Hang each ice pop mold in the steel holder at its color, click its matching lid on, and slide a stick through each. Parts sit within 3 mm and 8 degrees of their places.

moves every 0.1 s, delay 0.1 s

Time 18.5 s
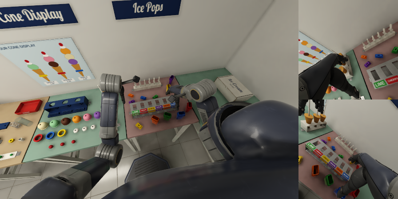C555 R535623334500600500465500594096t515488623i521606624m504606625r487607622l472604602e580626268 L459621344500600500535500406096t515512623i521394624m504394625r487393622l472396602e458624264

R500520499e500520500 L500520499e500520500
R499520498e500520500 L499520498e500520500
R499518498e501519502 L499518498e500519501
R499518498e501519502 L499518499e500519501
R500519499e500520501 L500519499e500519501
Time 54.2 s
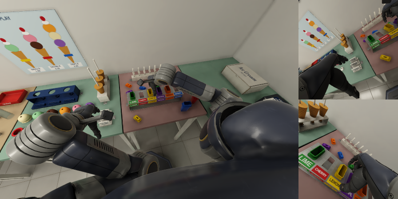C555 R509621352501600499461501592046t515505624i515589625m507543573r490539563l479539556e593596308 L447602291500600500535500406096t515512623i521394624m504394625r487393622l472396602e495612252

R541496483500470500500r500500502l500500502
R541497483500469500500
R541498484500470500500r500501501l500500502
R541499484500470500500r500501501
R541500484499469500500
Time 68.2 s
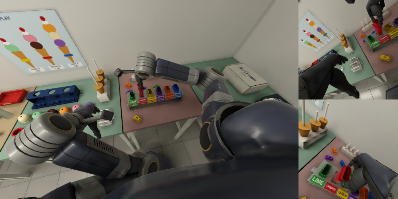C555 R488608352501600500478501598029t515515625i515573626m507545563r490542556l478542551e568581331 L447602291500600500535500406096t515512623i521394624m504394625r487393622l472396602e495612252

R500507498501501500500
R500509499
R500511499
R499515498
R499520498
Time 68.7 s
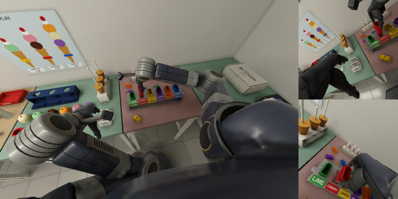C555 R488614352501600500479500598029t515515625i515573626m507545563r490542556l478542551e569584329 L447602291500600500535500406096t515512623i521394624m504394625r487393622l472396602e495612252

R500522499e505508495
R500523499
R500520499
R499516498
R499511498
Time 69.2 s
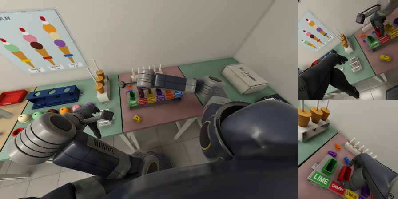C555 R488626352501600500479500598029t515515625i515573626m507545563r490542556l478542551e571590326 L447602291500600500535500406096t515512623i521394624m504394625r487393622l472396602e495612252

R499506499
R500503499
hold
hold
Rt501513498i501488497r500501500
R500499499t500504500i500496500
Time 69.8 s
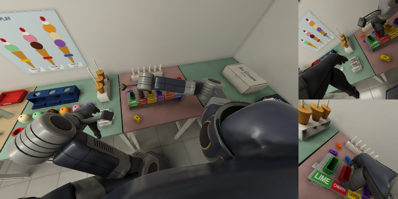C555 R488628352500600500479500598029t515515625i515573625m507545563r490542556l478542551e571591326 L447602291500600500535500406096t515512623i521394624m504394625r487393622l472396602e495612252

Rt500499500i500501500r500499500
R499498499t500498500i500502500r500499500
R499497498t500497500i500503500
R500495498t500496500i500504500
R500490499t500494500i500509500m500499505r500500503l500499503
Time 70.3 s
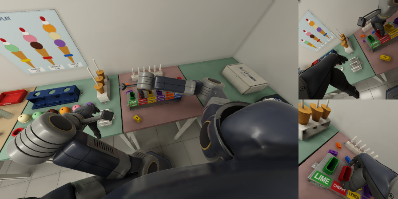C555 R488627352501600500479500598035t515512625i515577626m507545563r490542556l478542551e571590326 L447602291500600500535500406096t515512623i521394624m504394625r487393622l472396602e495612252

R500485500t500497500m500500506r500499504
R504482505501505500500m500500506r500499507l501498506
R510482512500512500500t500501500m500500505l501499503e498488506
R518488521500520500500m500499504r500499504
R523496529500525500500m500499504r500500502l500500502
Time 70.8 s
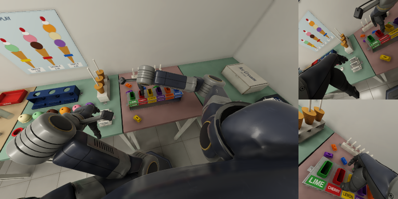C555 R491619356500600501492499600041t515509625i515584626m507544571r490541564l479539556e570586328 L447602291500600500535500406096t515512623i521394624m504394625r487393622l472396602e495612252

R526504532500528500500r500500502
R527508532500529500500
R527511532500529500500l500500502e494502501
R526515532501529500500e493501502
R525522531501528499500
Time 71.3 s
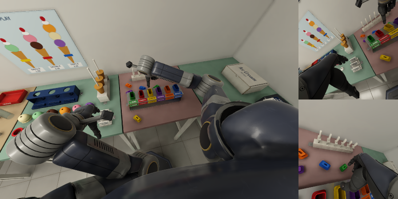C555 R506623374500600500545500589040t515509625i515585626m507544574r490540566l478539559e567588328 L447602291500600500535500406096t515512623i521394624m504394625r487393622l472396602e495612252

R523528527501525499500
R515530518501516500500
R507529508501508500500
R502521502
R500511499e499502499
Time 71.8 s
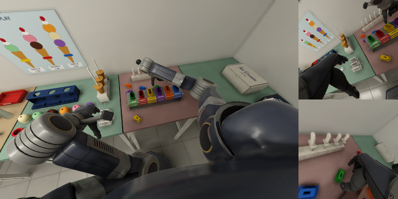C555 R515640385500600500572500570040t515509625i515585626m507544574r490540566l478539560e564594327 L447602291500600500535500406096t515512623i521394624m504394625r487393622l472396602e495612252

R499504498500500500500
hold
hold
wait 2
R499503499t500504500i500496500
R499509499500501500500
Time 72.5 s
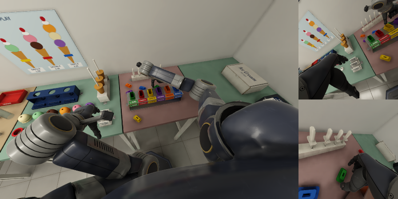C555 R515641385500600500572500570040t515509625i515584626m507544574r490540566l478539560e564594327 L447602291500600500535500406096t515512623i521394624m504394625r487393622l472396602e495612251

R500511499i500496500
R500510499t500503500i500495500
R500508498t500503500i500495500
R499505498t500503500i500495500
Rt500504500i500494500
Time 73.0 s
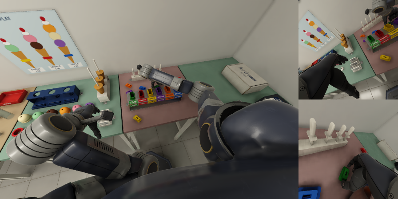C555 R515647385500600500572500569030t515515625i515577626m507544574r490540566l478539560e563596325 L447602291500600500535500406096t515512623i521394624m504394625r487393622l472396602e495612251

Rt500504500i500494500
Rt500505500i500494500
Rt500505500i500494500
Rt500505500i500494500
R500498499t501504499i501494499
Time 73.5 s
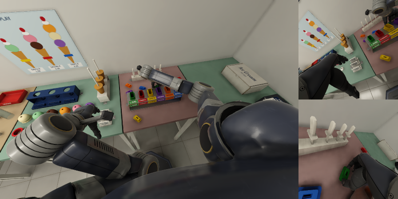C555 R515647385500600500572500569021t515520625i515569626m507544574r490540566l478539560e563596325 L447602291500600500535500406096t515512623i521394624m504394625r487393622l472396602e495612251

R500492499t501513497i502487496m500500497r500500498l501500498
R499482498t502521495i503479493r500500497
R496468495500497500500t502524493i503478492m500500497l501500497e503486507
R490458490500493500500t502525493i504477492m500500497r500500497e503482508
R479457481501486500500m500500497r500500497l500500498e502484507
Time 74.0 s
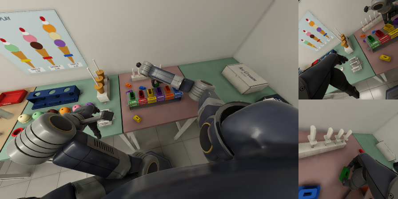C555 R514637384500600500570500572018t515522624i515567625m507544571r490540563l479539557e564591328 L447602291500600500535500406096t515512623i521394624m504394625r487393622l472396602e495612251

R469463472501479500500t502523494m500500497l500500498e500489505
R464471467500474500500m500500497r500500497l500500498e498492504
R461478465500472501500e496492504
R460483464500472501500i502477492m500500497r500501497l500501498e494494504
R459487463500471501500e491495504
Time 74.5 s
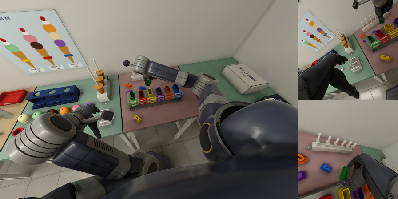C555 R493619366499600501527499596018t515522624i516567625m507544566r491540559l479540553e563586330 L447602291500600500535500406096t515512623i521394624m504394625r487393622l472396602e495612252

R459490463500471501500m500500497r499501498l500501498e489496504
R461494465500473501500e489497504
R469499472500478501500
R477503479500483501500m500501499r500501499l500501499
R487506487500490501500
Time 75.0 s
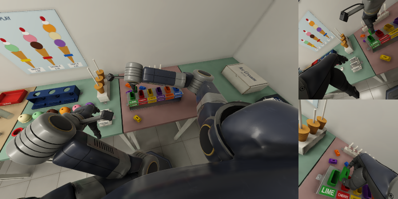C555 R476617351497600501484499599018t515522624i515567625m507544563r490541557l478541552e557585332 L447602291500600500535500406096t515512623i521394624m504394625r487393622l472396602e495612252

R496507495
hold
hold
hold
hold
